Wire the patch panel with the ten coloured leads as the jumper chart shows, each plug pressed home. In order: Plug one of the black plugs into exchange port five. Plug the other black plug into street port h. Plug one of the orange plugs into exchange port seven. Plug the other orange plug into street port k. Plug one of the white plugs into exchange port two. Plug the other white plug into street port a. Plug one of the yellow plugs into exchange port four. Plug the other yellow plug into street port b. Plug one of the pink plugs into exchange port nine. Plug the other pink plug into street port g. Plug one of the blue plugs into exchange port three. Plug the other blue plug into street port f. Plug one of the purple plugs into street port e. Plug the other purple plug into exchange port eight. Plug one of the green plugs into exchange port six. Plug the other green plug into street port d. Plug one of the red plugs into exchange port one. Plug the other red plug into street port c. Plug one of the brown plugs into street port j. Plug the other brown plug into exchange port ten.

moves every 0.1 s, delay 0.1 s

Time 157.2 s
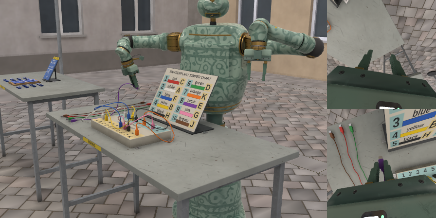C514 R458592747522596514557499418014e441532808 L599563635495598483597501476050e669531662

R490498437489500514500
R490497437489500514500
R490497438490500514500
R490497437490500514500
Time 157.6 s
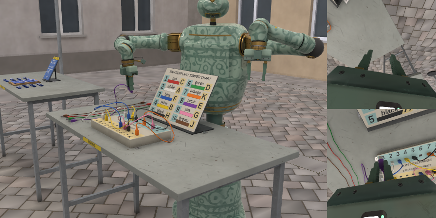C514 R453592716499600498558499418014e439533788 L599563635495598483597501476050e669531662

R490497437489500515500
R490497437489499515500
R489500437489499515500
R489506440489500516500
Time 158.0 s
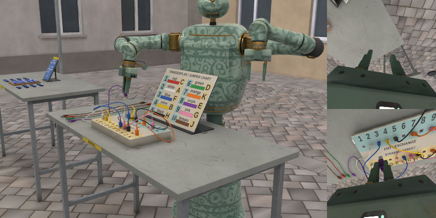C514 R449591691480597485558499419014e442534767 L599563635495598483597501476050e669531662

R488522450488500517500
R488539462488499517500
R490550478491499512500
R493551490495499506500
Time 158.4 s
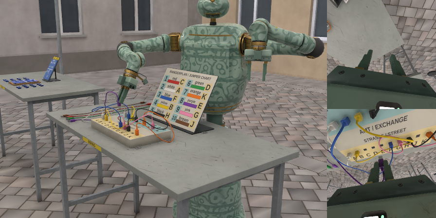C514 R444606671458585470559500419014e447546756 L600563635494598483597501476050e669531662

R496533497e505516497
R499513500
hold
hold
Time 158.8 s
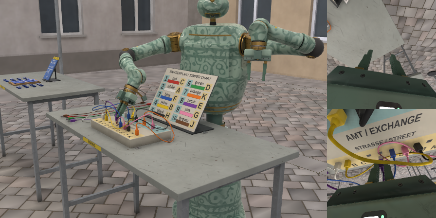C514 R443615670456584468559500420014e448550755 L599563635494598483597501476050e669531662

hold
R499500500
hold
hold
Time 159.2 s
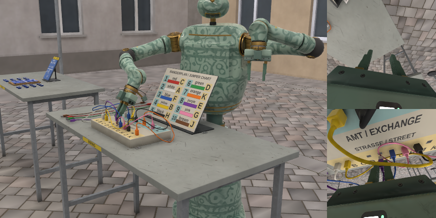C514 R442615670456584468559500420014e448550755 L599563635494598483597501476050e669531662

hold
hold
hold
hold
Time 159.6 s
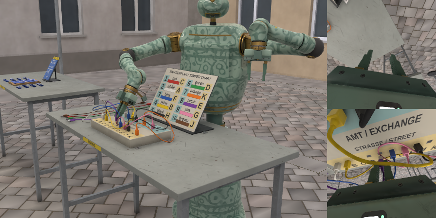C514 R442615670456584468559500420014e448550755 L599563635494598483597501476050e669531662

hold
hold
hold
hold
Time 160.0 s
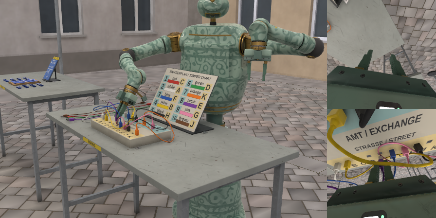C514 R442615670456584468559500420014e448550755 L599563635494598483597501476050e669531662

R498495505500499500500
R495491510500497501500
R493497511
R494506509
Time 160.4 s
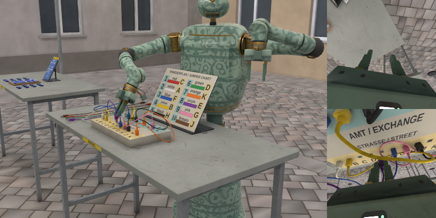C514 R441614673457584466562500421014e446549759 L599563635494598483597501476050e669531662

R498510504
R502509498
R505505494
R506501492
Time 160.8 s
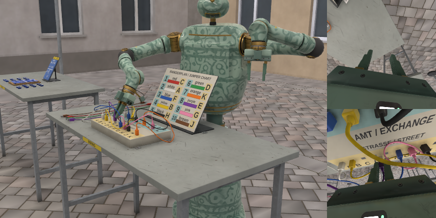C514 R441617673457584467562501421014e447551758 L599563635494598483597501476050e669531662

R506499491
R507499492
hold
R500499501
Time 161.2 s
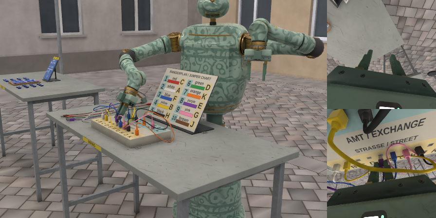C514 R443617670456584467561501421014e449551755 L599563635494598483597501476050e669531662

hold
hold
hold
hold
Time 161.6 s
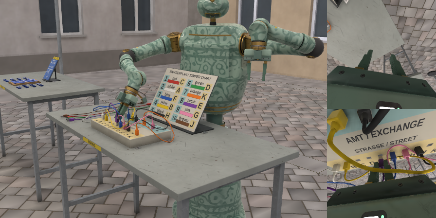C514 R443617670456584467561501421014e449551756 L599563635494598483597501476050e669531662

R499500501
R499501501
R500503501
R500506500
R500509500
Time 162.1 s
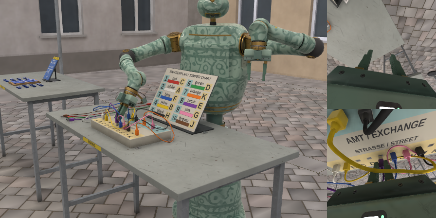C514 R443618670456584467561501421014e449552756 L599563635494598483597501476050e669531662

hold
hold
hold
R498510500
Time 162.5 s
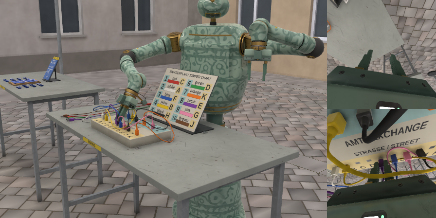C514 R443620670456583466562500421014e449553756 L600563635494598483597501476050e669531662

R497517499
R496515499
R496512499
hold
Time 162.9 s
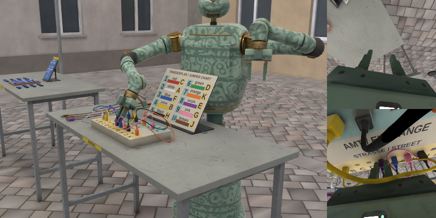C514 R442622670456583466562501421014e450554755 L600563635494598483597502476050e669531662

hold
R498506501e500498499
R500501502501500499513
R500500502
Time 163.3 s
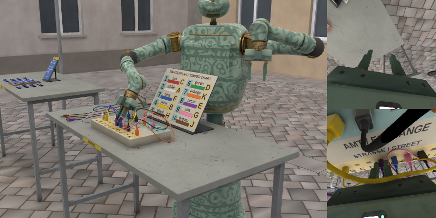C514 R442622670456583466562501421015e449553755 L599563635494598483597501476050e669531662

hold
hold
R502495501500499500500
R507475507501498501500
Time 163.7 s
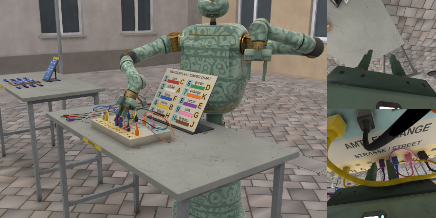C514 R443621671456584467562501422027e449553755 L600563635494598483597501476050e669531662

R512455514503495503500
R507449516507487508500
R497455514512479513500
R486464515515475515500e491474514
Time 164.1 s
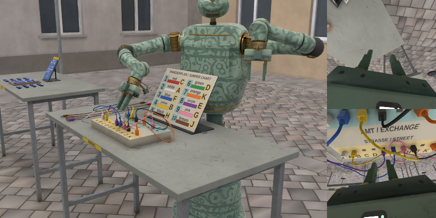C514 R444599677452581466577520440027e444542761 L600563635494598483597501476050e669531662

R477472518515475516500
R471480521515476516500
R467489525516476515500
R463495527517476515500
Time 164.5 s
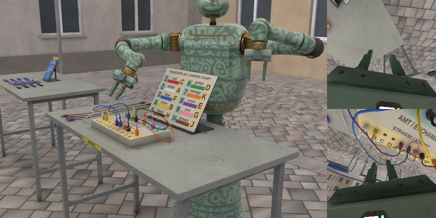C514 R433592685447578466585546474027e440536772 L600563635494598483597502476050e669531662

R461498528517476516500
R461500528517477516500
R462500528518478516500e498495530
R462499529518478516500e500495529
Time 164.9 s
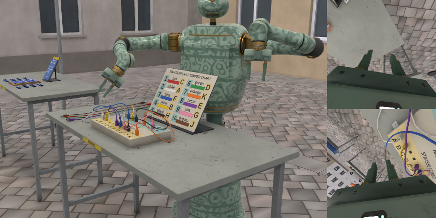C514 R415592698441573466572567519027e439534786 L599563635494598483597501476050e669531662

R462499528518478516500e501498528
R461500529519478516500e502499527
R462500528520479516500e502499523
R463502527520479516500e502499519
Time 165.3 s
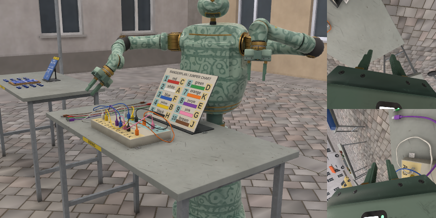C514 R397592710435568466542569559027e439534798 L599563635494598483597501476050e669531662

R465505526520480516500e503500519
R468511524520480516500e502502511
R471518521521480516500
R475526518522481516500
